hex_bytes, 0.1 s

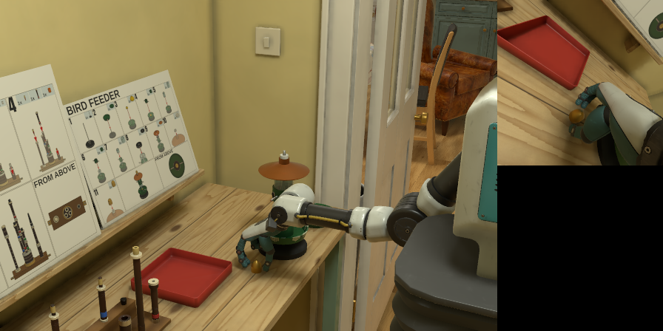R 17 842 1464, 0 100 0, -88 1 48, 42, tips 15 18 124, 24 75 125, 7 76 125, -10 41 59, -21 40 53. Base. Camera 1623, 0 36 93, 100 0 0

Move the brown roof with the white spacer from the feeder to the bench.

7FE7FA7538008008008C480080080080080080080080080080180B7F4800800800800800800
